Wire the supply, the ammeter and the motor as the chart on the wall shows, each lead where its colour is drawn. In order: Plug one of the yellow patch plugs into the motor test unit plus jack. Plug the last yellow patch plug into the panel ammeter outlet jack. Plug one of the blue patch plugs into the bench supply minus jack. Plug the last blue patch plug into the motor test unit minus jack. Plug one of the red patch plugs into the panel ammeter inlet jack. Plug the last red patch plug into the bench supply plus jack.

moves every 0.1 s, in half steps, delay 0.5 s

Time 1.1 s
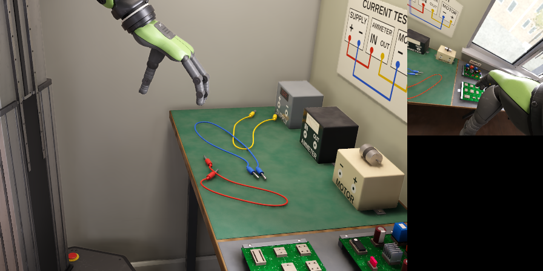C525 R488582471500600500597500477096t515488623i521606624m504606625r487607622e448469447

hold
Rm500498500
Ri498500500m500481499r500489501
Ri496500500m500456485r500458494
Ri495500500m502445462r502437467
Rm502460456r503450448
Ri498500500r502479458
Rr501496480
Rm500499494r500499493
Rt500501500i500499500m500500495r500500495
R483508503504502502500t500509501i500491501r500501496
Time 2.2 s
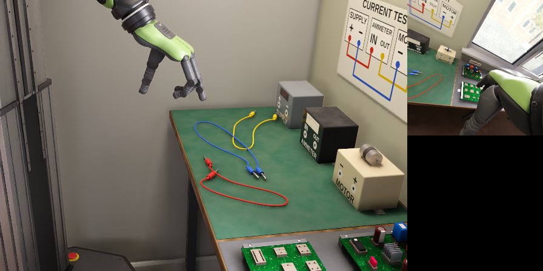C525 R489582471500600500597500477072t515488623i516604624m506545585r490540580e448469447

R456522508509504506500t500514501i500488501
R433532513512506509500t500514499i500485495
R422538515515506509500t500512493i500486489
R428538513512506509500t500513485i500486483
R439532512511506507500t501511485i501489488
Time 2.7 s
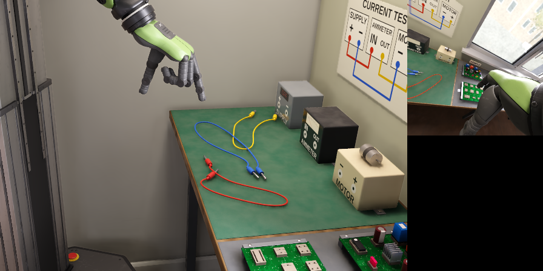C525 R486583472499600502597502476063t515493624i516599625m506544574r490540567e447470446

R461520510508506505500t501511489i501490494
R483508506t501510495i501491499
Ri501495500
Rt500503500i500495500
Ri500497500
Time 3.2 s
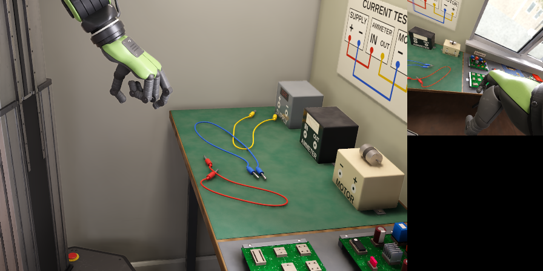C525 R468592475493599514595511471029t516515609i516576608m506543574r490540566e430484434

R500500500
Rt500503500
Rt500500499i500499499
R501508502t501504498i501495498m500500499r500500499e500506500
R501518502t501503500i500499500m501500500r500500499e500518500
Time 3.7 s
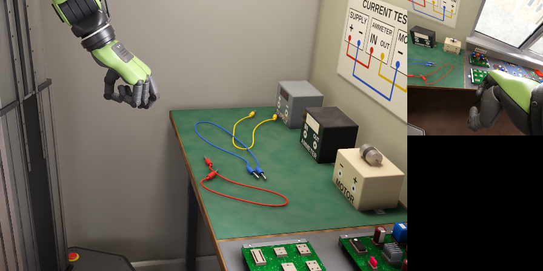C525 R467593476492599514595512470017t517523607i517567608m506543574r490540566e427486433

R500530500t500503499i500497499e500530500
R500540500t500501501i499502501m500500501r500500501e503536501
R500552500e508542502
R501556502e511544503
R502554503i500501500e507544503
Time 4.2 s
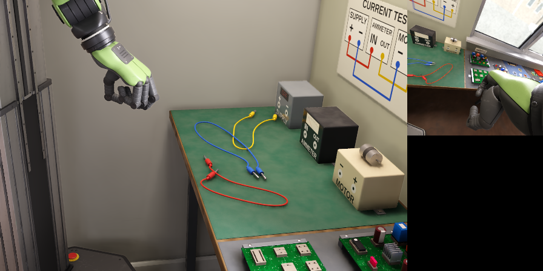C525 R467595476492599514595512470012t517527606i518565607m506543573r490540565e427488433

R502552503e503544501
R502548503e500544500
R502546503e497544499
R500550504e500544500
R499552503e502546499
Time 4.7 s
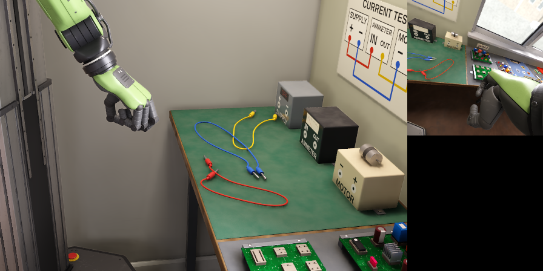C525 R467607476490598515595514471012t517528607i517566608m506543574r490540566e429499433

R502548503e500546500
R502550503e500544500
R502548503e500544500
R501548502e499546498
R502548503e497546499
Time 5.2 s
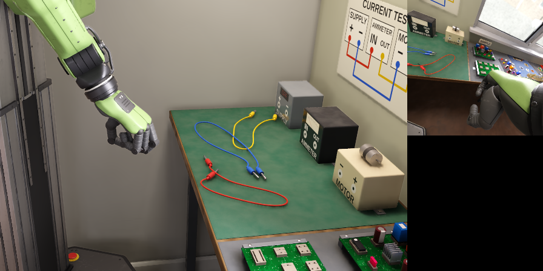C525 R467621476490598515595514471012t517528607i517567608m506543574r490540566e429512433

R500542504e495546499
R502530503e492540498
R501518502e495522499
hold
hold
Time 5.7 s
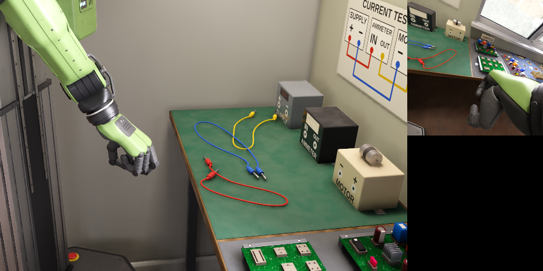C525 R467633476491598515595513471012t517528607i517567608m506543574r490540566e429524433

hold
hold
hold
B506500491
B516500475
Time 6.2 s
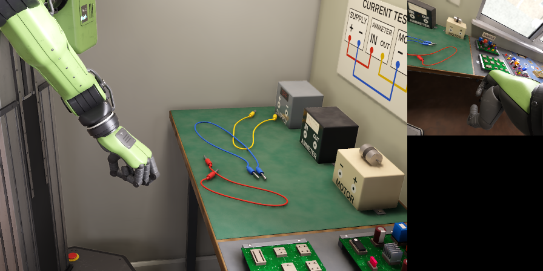C525 R467636476492599514595512470012t517528607i517567608m506543574r490540566e428530433

R502500499 B528499456
B536498443
R502502496 B540498438
R499502498 B539498442
B533498451
B523499465
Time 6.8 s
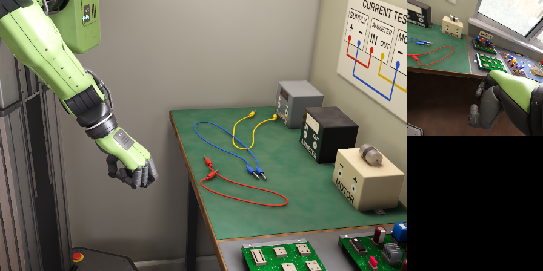C525 R467636468493599515592512462012t517528607i517567608m506543574r490540566e425530430

B510500485
R499496503 B501500501
B498500509
B499500514
B500500518
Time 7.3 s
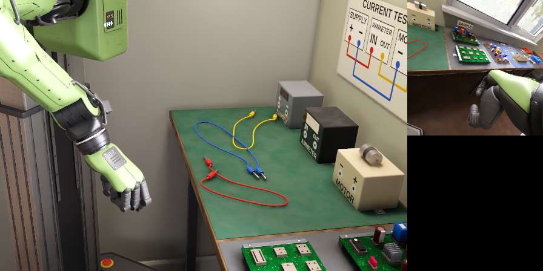C525 R466637452496599516583512446012t517528607i517567608m506543574r490540566e416530422

B501500523
B501500529
B500500534
B500500539
B500500544
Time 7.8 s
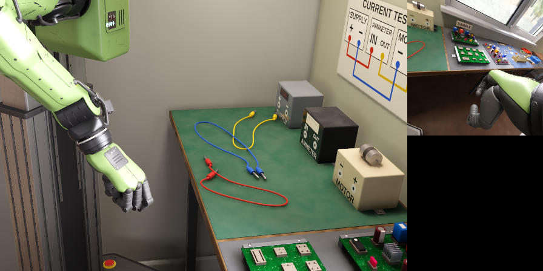C525 R469636454496599516585512449012t517528607i517567608m506543574r490540566e421530421

B500500549
B500500553
B500500557
B500500561
R501500502 B500500565
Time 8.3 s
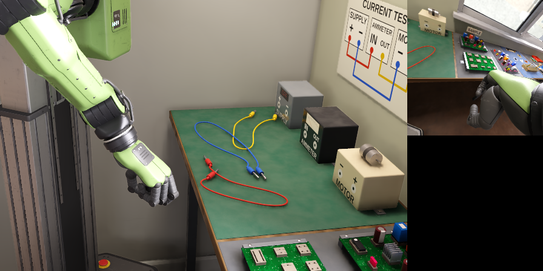C525 R483636462493599515592512463012t517528607i517567608m506543574r490540566e438530422

B500500568
R501500502500498500500 B500500572
B500500575
R500498500 B500500577
B500500580
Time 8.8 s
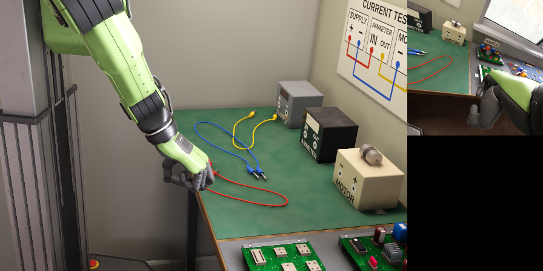C525 R500636476490599513598512482012t517528607i517567608m506543574r490540566e466529428

B500500582
B500500584
B500500585
B500500587
B500500587
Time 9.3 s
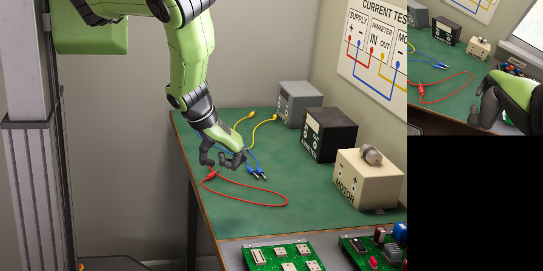C525 R518636500487599510599512511012t517528607i517567608m506543574r490540566e498529445

B500500588
B500500588
B500500588
B500500587
B500500586
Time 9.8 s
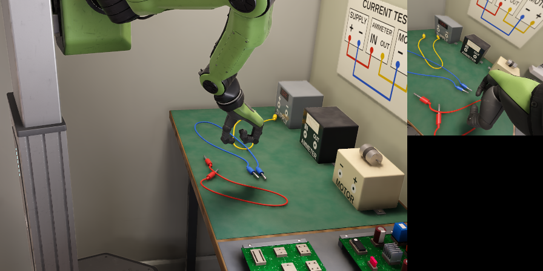C525 R530636535484599505589512544012t517528607i517567608m506543574r490540566e528529473

B500500584
B500500583
B500500581
B500500579
B500500575
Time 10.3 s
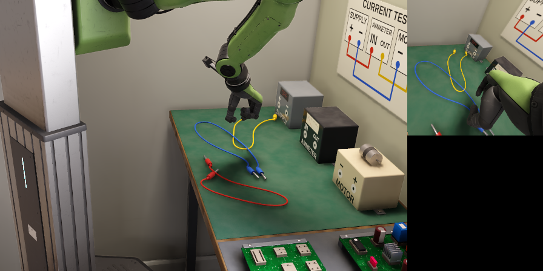C525 R529636570484599499570512570012t517528607i517567608m506543574r490540566e547529511

B500500572
B500500570
B500500566
B500500562
B500500558
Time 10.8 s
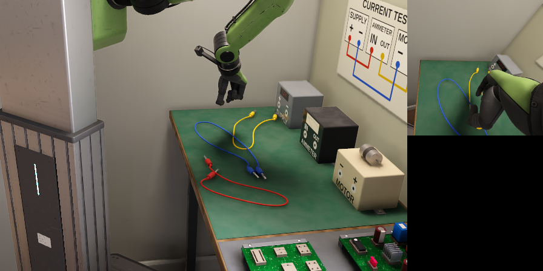C525 R519636600485599495547512588012t517528607i517567608m506543574r490540566e554529549

B500500554
B500500549
B500500544
B500500540
B500500535
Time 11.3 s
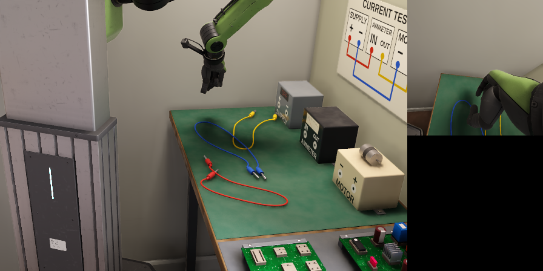C525 R505636621486599491525512596012t517528607i517567608m506543574r490540566e550529580

B500500530
B500500524
R502500499 B500500519
B500500514
R501500497500502500500 B500500509
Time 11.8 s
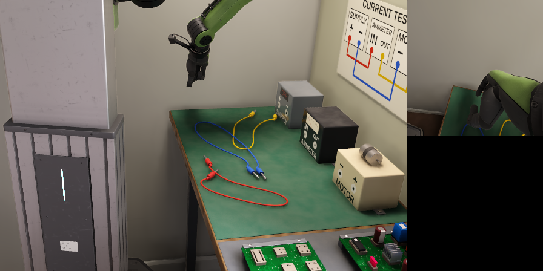C525 R494636632488599489510512599012t517528607i517567608m506543574r490540566e544529600

hold
R500500500
hold
hold
R503500501500504500500
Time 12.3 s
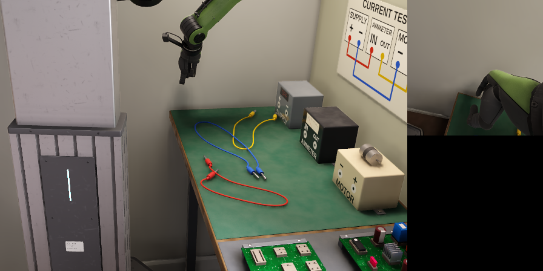C525 R489636636488599489505512599012t517528607i517567608m506543574r490540566e541530608

R520502497505522501500
R544504494512544504500
R566508490518566506500
R585510486520580506500
R597510485522588505500e525602346
R606512485523594503500e503610348
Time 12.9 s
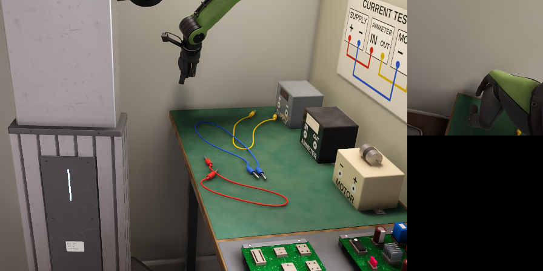C525 R492637636487599493516509598012t517528607i517567608m506543574r490540566e542531605

R612518483523596500500
R615522481522598498500
R616524483520598495500
R617524487519598493500
R613524489519596493500
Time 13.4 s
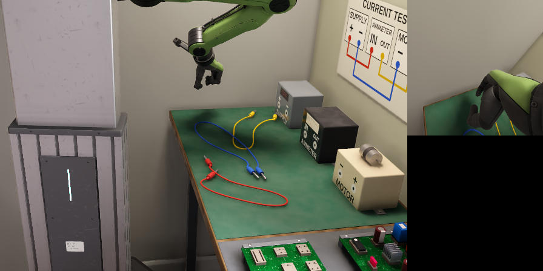C525 R516640633488597523581496558012t517528607i517567608m506543574r490540566e551555569

R608524488518594491500
R593522490514588492500
R576518494509576492500
R556516496504560495500
R538514498501546497500
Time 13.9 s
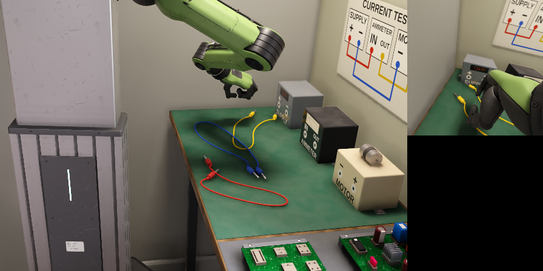C525 R544647630518591537598489481012t517528607i517567608m506543574r490540566e538586551

R521508499500526500500
hold
hold
hold
hold
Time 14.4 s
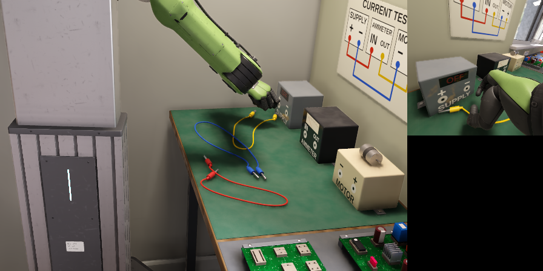C525 R563653628542588524566488426012t517528607i517567608m506543574r490540566e529602563

hold
R501498502
hold
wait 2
R495508510502494503500
R491518520504488507500
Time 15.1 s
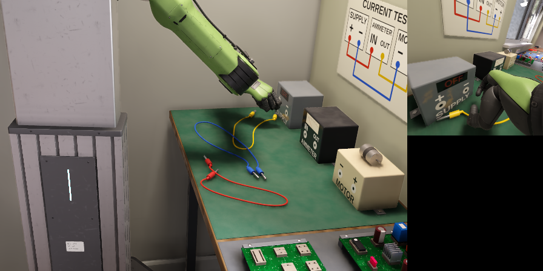C525 R564653628543587522563488423012t517528607i517567608m506543574r490540566e528603565

R496532524505486509500
R506540525504486510500
R516538518
R522532513502496503500
R520526506
R516520504501500502500
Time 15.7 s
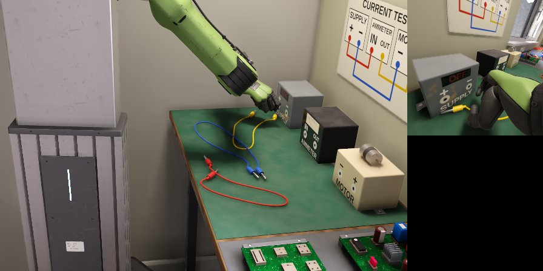C525 R563658632537589528570493429012t517528607i517567608m506543574r490540566e527604565

R509514504501500502500
R505510504
R501506502
R500502500
hold
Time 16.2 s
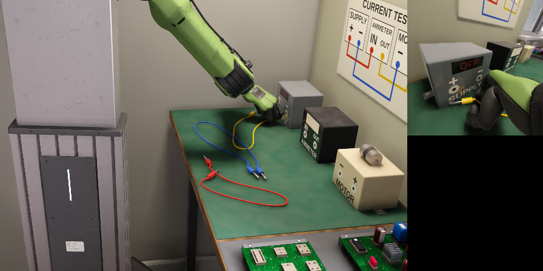C525 R567665635533590529572496431012t517528607i517567608m506543574r490540566e525606567

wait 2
R500500500500500500500
R500504500
R500508500501500502500
R500510500
R500510500
hold
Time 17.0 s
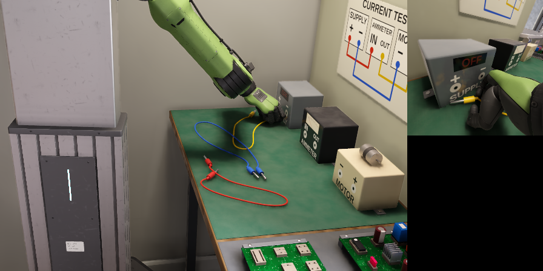C525 R568667635532590530572497431012t517528607i517567608m506543574r490540566e525607568

R502500499t500498501
Rt499498501
R502500499t499498501
hold
Rt500498502
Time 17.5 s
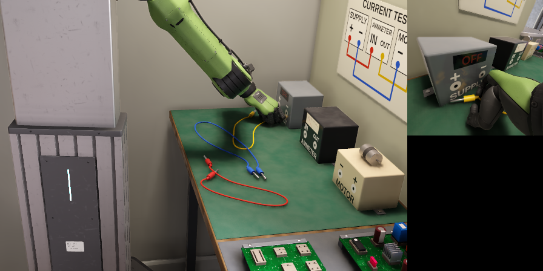C525 R568668635531590531572499431011t518529605i518567607m506543574r490540566e524607568

Rt499498502
R500500500t500503501i501495500
R501500502t500504501
R502500503498500501500i500495500
Ri500495500
R499500498t500502500i500495500
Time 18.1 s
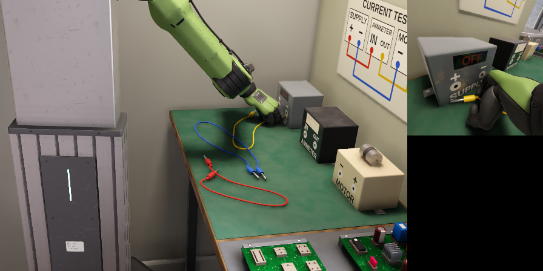C525 R568667635532590531572498431012t518528606i517567608m506543574r490540566e524607568

R497498495t500502500i501495500
R492496491t500503500i501495500
R484496486t500499499i500499499
R478496483498500501500t500502498i500497498m500500499r500500498
R475498482t501506496i501495496m500500497r500500497
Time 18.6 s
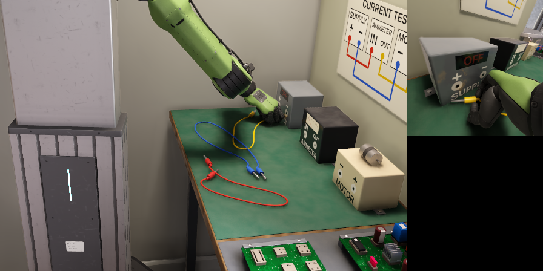C525 R568667636531590530572498431004t518532607i518559608m506543574r490540566e524607568

R479500485i501494497r500500497
R487500489t500507497i501493497m500500497r500500497
R491500494i501495498
Rt500500501i500502500m500500501r500500501
Rt500495502i499509501m500500502r500500503
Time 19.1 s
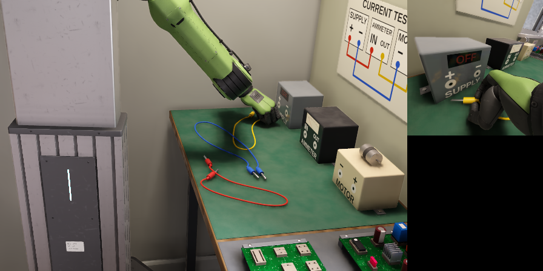C525 R563667632531590529572497431001t518534606i519556607m506543573r490540565e524607565

Rt500493500i498512501m500500502r500500504
Rt500492501m500500502
Rm500500502
Rt500498501
hold
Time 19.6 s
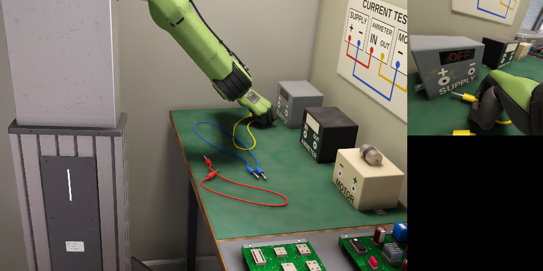C525 R561667630531590529572497431001t518534606i519557607m506543572r490540564e524607563

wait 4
R499500498
hold
hold
hold
R504500507498494501500
R507500512498486501500
R511500514500482500500
R510500513500484500500t500505500i501495500
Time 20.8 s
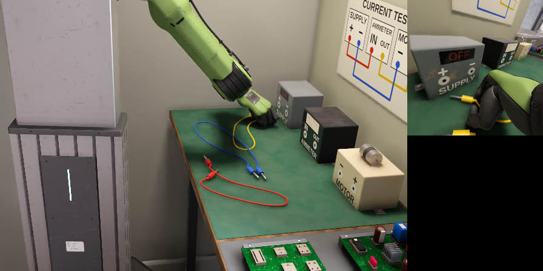C525 R561667630531590529572497431013t518527607i517567608m506543574r490540566e524607563

R505502509498490501500
R502504503i501495500
R500504500i501495500
Rt500501500i500495500
Rt500502500i500495500
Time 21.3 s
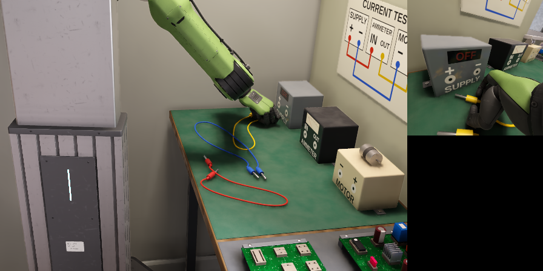C525 R563667633528591532579497439012t518528607i517566608m506543574r490540566e525606563

Rt500503500i500500499
Rt500502499i501497498
Rt501507496i502491495m500500498r500500497
Rt501512493i503486492m500500497
R502494499t501514493i502487492m500500497r500500497
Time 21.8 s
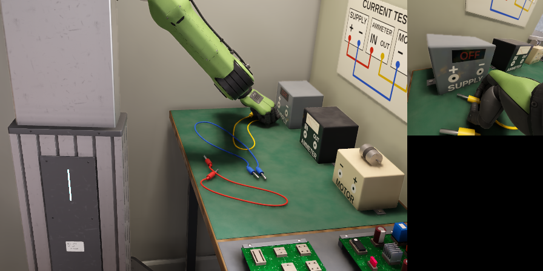C525 R563667634527591532580497441003t518532606i518558609m506543574r490540566e525606563

R499484498501500497500t500512494i502489494m500500497r500500497
R491474496504496495500t500507496i501493496m500500497
R481468493506492494500t500504498i500495498m500500497r500500497
R473452491506488494500i501495498m500500497r500501497
R466442490500482493500m500500497
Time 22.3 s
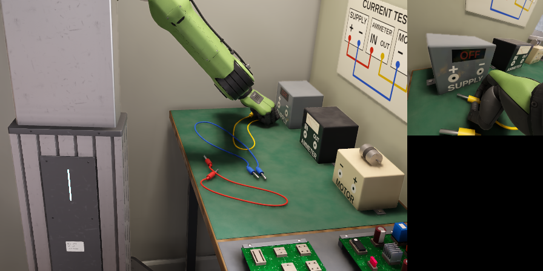C525 R563667634527591531580497440001t518534605i519556607m506543571r490540563e525606563

R460456492488468496500t500505497i501493496m500500497r500501497
R460480492476460498500t501506496i502492495m500500497
R469502495472464503500t501505497i502493496m500501498r500501498
R480514503474474504500t500504498i501494497
R490514504m500501499r500501499
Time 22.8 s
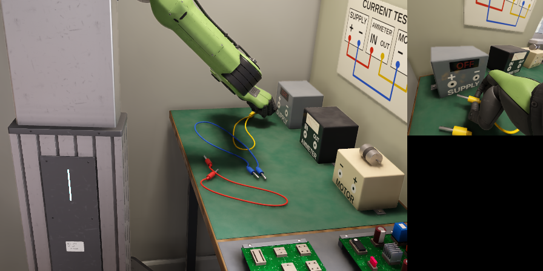C525 R558657632529588537585494448001t518534606i518557608m506543566r490541559e531599557

R497506502494496501500m500501499
hold
hold
hold
B500500495
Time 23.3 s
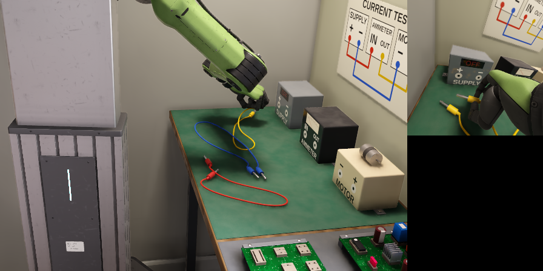C525 R551656631519595525596488474002t518534606i519557608m506544563r490543556e531598554

B500500485
B500500473
R501500497 B500500462
B500500452
B500500444
B500500437
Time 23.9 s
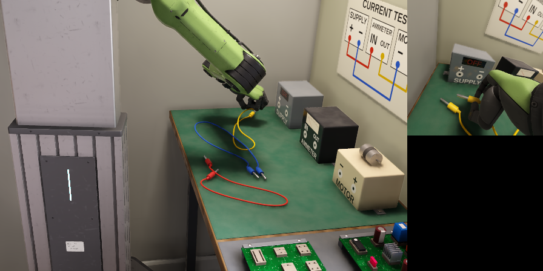C525 R552656629519595524595487473002t518534606i518557608m506545563r490543556e531598553

R501500497502500499500 B500500431
B500500425
B500500422
B500500420
B500500419
